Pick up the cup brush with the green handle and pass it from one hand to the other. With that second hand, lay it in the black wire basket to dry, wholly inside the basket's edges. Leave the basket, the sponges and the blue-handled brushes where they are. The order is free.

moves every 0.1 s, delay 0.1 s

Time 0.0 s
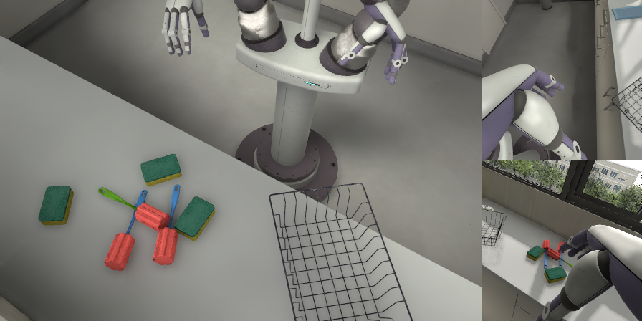C556 R467673462519591462464471411106t516488636i528615637m505616638r482616634 L569664429466588467406467507106t517512636i528385637m505384638r482384634

hold
Rm500498500
Rm500480500r501490502
Rm500458495r504459498
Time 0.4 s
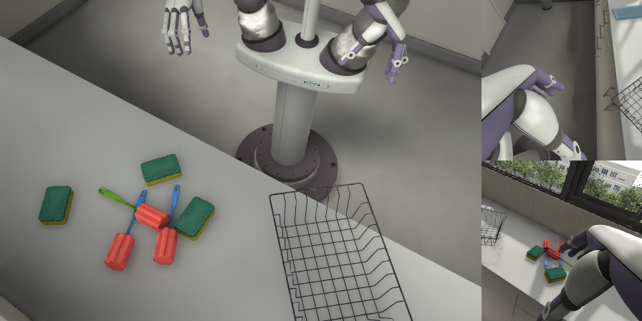C556 R467673462519591462464471411106t516488636i528615637m506614638r482615634 L570664429466588467406467507106t517512636i528385637m505384638r482384634

Rm500437476r506431479
Rm500443461r505433459
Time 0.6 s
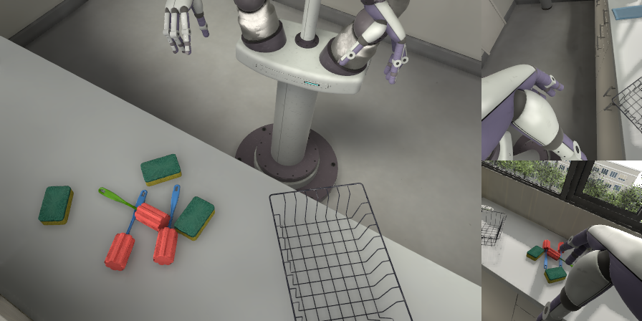C556 R467673462519591462464471411095t516488636i528615637m506583636r485587635 L570664429466588467406467507106t517512636i528385637m505384638r482384634

Rr503461465
Rr501484475
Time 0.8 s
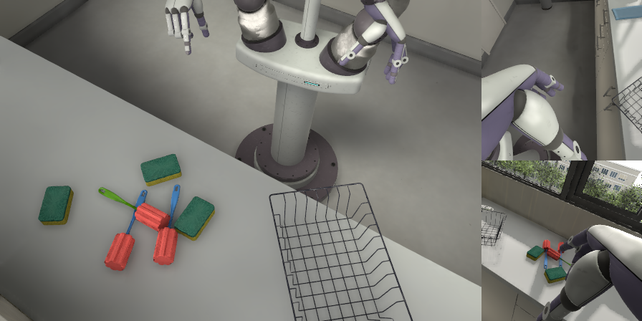C556 R467673462519591462464471411075t516488636i528615637m505543609r489540607 L570664429466588467406467507106t517512636i528385637m505384638r482384634

Rm500497495r500495488
Ri500499500r500497492
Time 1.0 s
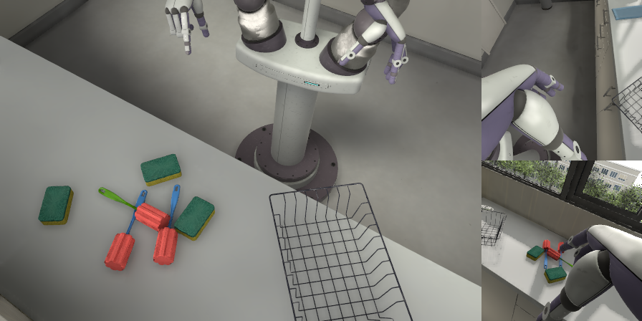C556 R467673462519591462464471411072t517488636i528615637m505537599r489532594 L570664429466588467406467507106t517512636i528385637m506384638r482384634

R496499495500501499500t500506501i499494501 L497499497499502501500
R491497486500502497500t500511501i499489501 L493498494499505503500
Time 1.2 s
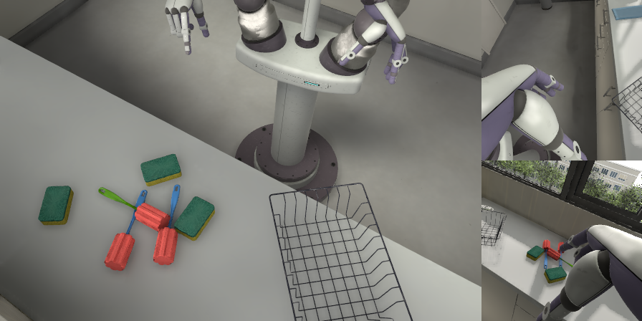C556 R467673462519591462464471411071t517488636i528614638m505537599r489531589 L569663429466588467406466508106t517512636i528385637m506384638r482384634

R484498477499504496500t500512501i499487501 L488496489498509504500
R478501471499505495500t500512500i499489500 L484495486497512505500
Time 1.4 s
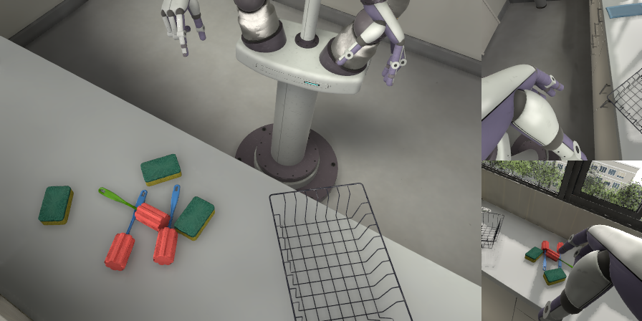C556 R465672458521590462462472412059t517496637i528606639m506537599r489531588 L567663427462587468408464513106t517512636i528385637m505384638r482384634

R472505466499505494500t500512500i499490500 L481495484496514506500
R469508463499506493500t500511500i499490500 L481494483495515506500
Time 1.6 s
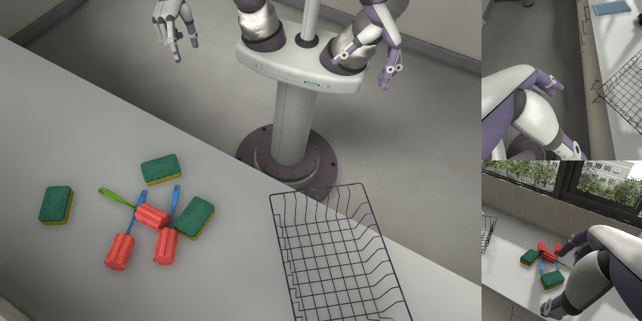C556 R460673451523589460457473414048t517503637i527599639m506537599r489531588 L563662424456584470411461523106t517512636i528385637m506384638r482384634

R468511464498506493500t500512500i499490500 L480493482494516505500
R466515464498506494500t500511500i499490500 L480493482493516504500
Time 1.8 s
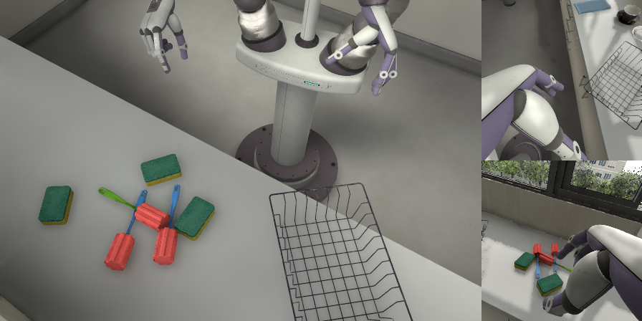C556 R453675443526587459452475416038t517510637i526592639m505537599r489531588 L559660420449581473416458534106t517512636i528385637m505384638r482384634

R466518466499506494500t500501500i500499500 L481493483493516503500
R466520467499506494500t500508499i499491499m500498497r500499497 L481494483493516503500
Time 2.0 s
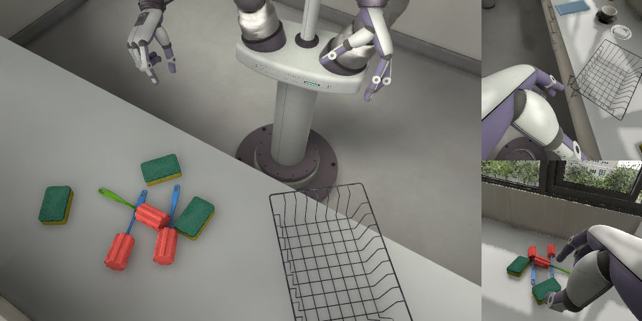C556 R446678435529585456447476418028t517517637i526586639m505537599r489531588 L554659417444579475422458546106t517512636i528385637m506384638r482384634

R466522468499506495500t500501500i500496500m500499500r500500501 L481494484492516503500
R467524470499506495500t500503500r500500501 L482494485492516502500
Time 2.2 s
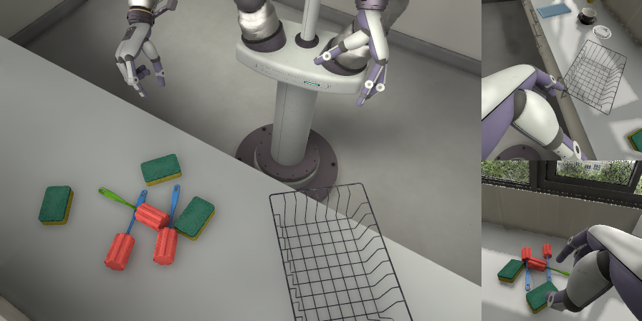C556 R439683428531584455443478421024t517519637i525583638m505536597r489530587 L549657413439576478429460557106t517512636i528385637m505384638r482384634

R468526470499506495500t500506500i499493499m500500499r500500499 L484495485491516501500
R468528470499505495500t500501500i500500499m500501500r500501500 L483495485491515501500
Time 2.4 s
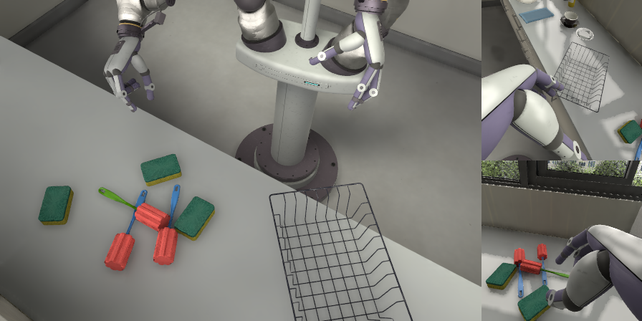C556 R433688421532582453439480424023t517520637i525582639m505536598r489530588 L545656410436574481437463568106t517512636i528385637m505384638r482384634

R470529472498505495500t500499500i500502500 L484495487491515501500
R470531473499505495500r500500501 L485496487490515500500
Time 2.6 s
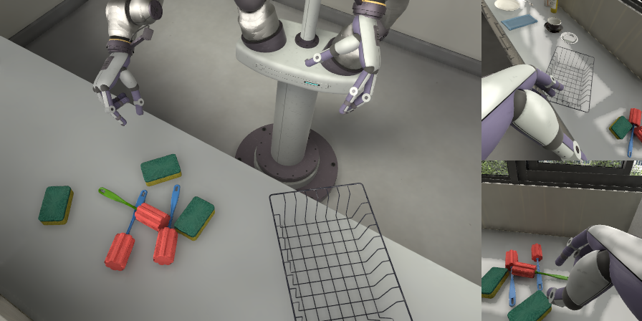C556 R426694415534581451435482426019t517522637i525580638m506536598r489531587 L542655407433573484445467577106t517512636i528385637m506384638r482384634

R471532473499505495500 L486497487489515499500
R472533474499504496500 L485497487490514499500
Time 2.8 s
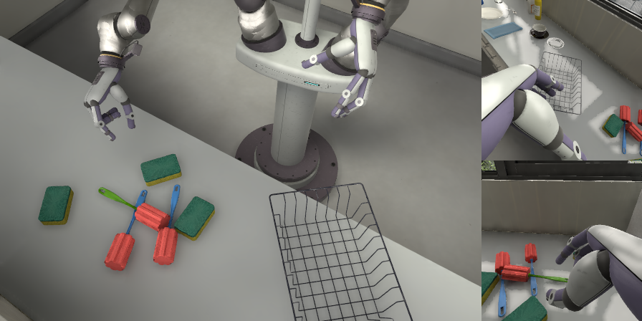C556 R420701409535579450432485428023t517520637i525582638m506537598r489531588 L539654404432572486455474585106t517512636i528385637m506384638r482384634

R475533477499504496500 L487498488490513499500
R478532479499504497500 L488498489490512499500
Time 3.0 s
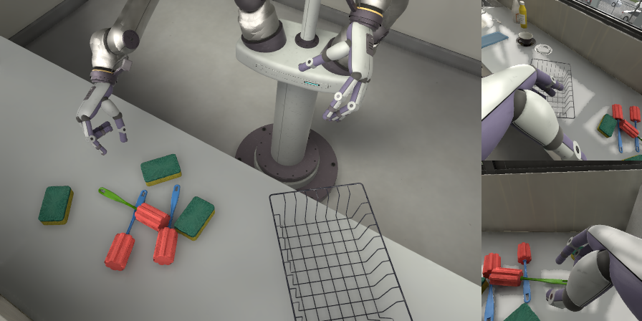C556 R414708403536577448430486430023t517520637i525582638m505537598r489530588 L535653401431572488464481591106t517512636i528385637m505384638r482384634

R485527482499503498500 L491499492492510499500
R492523486499502498500 L493500494494507499500
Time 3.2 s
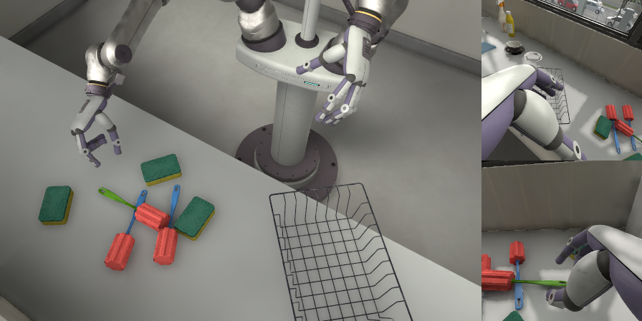C556 R410715399537576447428488432023t517520637i525582638m505537598r489530588 L533653399431572489472488595106t517512636i528385637m506384638r482384634

R497515491 L496499496496505499500
hold
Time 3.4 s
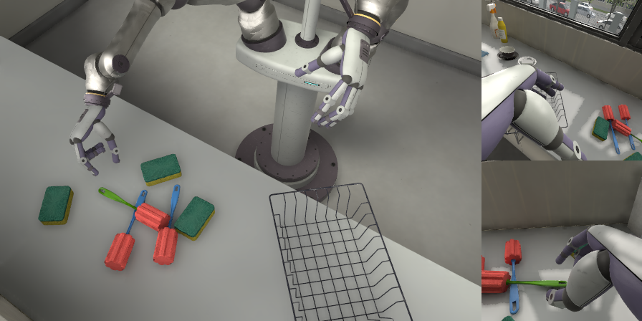C556 R409719396538575446427489433023t517520637i525582638m505537598r489530588 L532653398431572489476492597106t517512636i528385637m506384638r482384634

L500500500499500500500
hold
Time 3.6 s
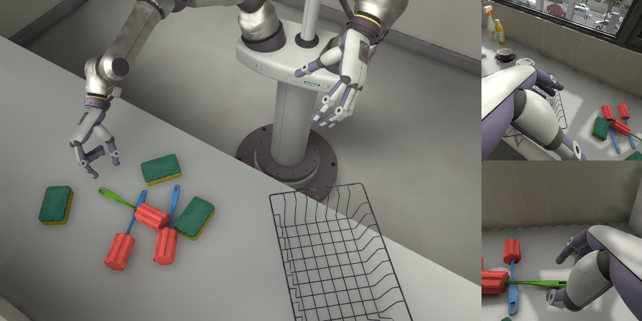C556 R408720396537575446427488433023t517520637i525582638m505537598r489530588 L531653398431572489478493597106t517512636i528385637m506384638r482384634

hold
R501502498t500501500i500499500
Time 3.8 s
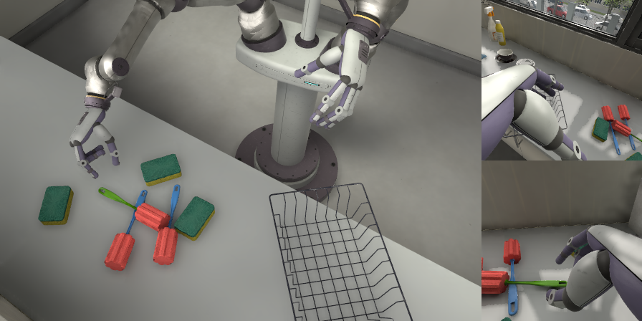C556 R408720396537575446427488433023t517520637i525582638m505537598r489530588 L531653398431572489477494597106t517512636i528385637m505384638r482384634

R504509491t500506500i500495500
R507517482i500495500
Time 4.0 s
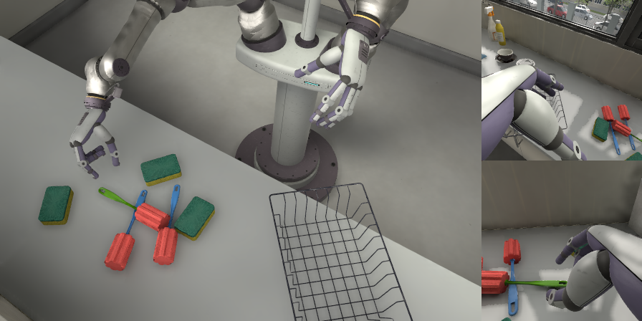C556 R409720395537575446427488433022t517521637i525582638m506537598r489530588 L531653398431572489477493597106t517512636i528385637m506384638r482384634

R509522476500499500500t500505500i500494500
R510524476t500504500i500494500
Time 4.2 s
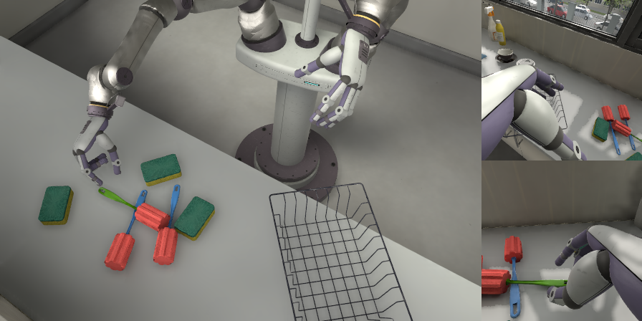C556 R410725391538575446427488433016t517525637i525578638m506537598r489530588 L531653398431572489477493597106t517512636i528385637m505384638r482384634

R510523479t500504500i500494500
R509519484t500504500i500494500
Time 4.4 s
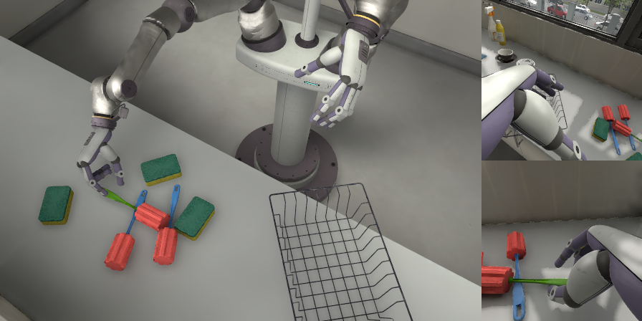C556 R413730386538576447427489432012t517527637i524574638m505537598r489530588 L531653398431572489477493597106t517512636i528385637m506384638r482384634

R507513489t500504500i500494500
R505508493t500505500i500494500
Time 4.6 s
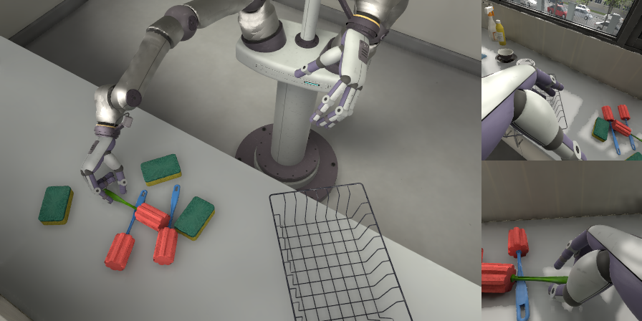C556 R414734383538576447427489432007t517530637i524570638m506537598r489530588 L531653398431572489477493597106t517512636i528385637m506384638r482384634

R502504497t500505500i500494500
R500503499t500505500i500494500
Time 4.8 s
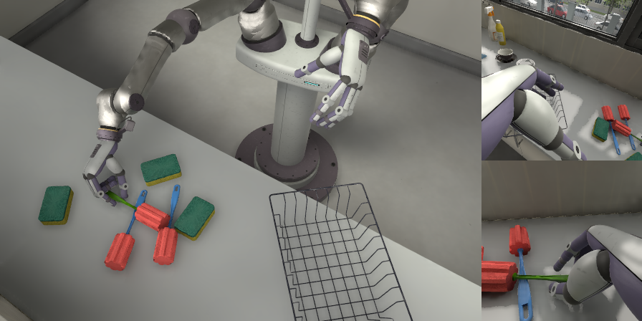C556 R415735382538575446427488432002t517533637i524566638m505537598r489530588 L531653398431572489477493597106t517512636i528385637m506384638r482384634

Rt499505500i499494500
R500502500t499505500i500494500
